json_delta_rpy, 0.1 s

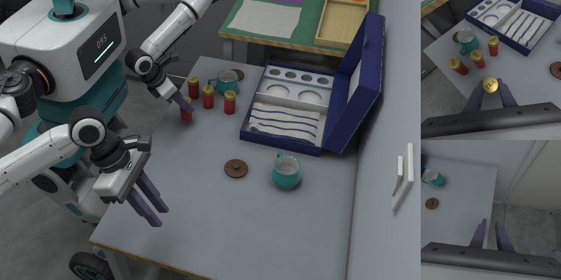R 452 -360 219, 42 1 -91, 0 -100 -1, 26. L 316 141 78, 35 39 -85, 75 -66 0, 39. Base. Camera 717 -773 945, -23 65 -72, 95 32 -1

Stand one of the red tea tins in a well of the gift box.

{"left": {"position": {"x": 1.4, "y": 2.3, "z": 20.4}, "grip": 0.22}}
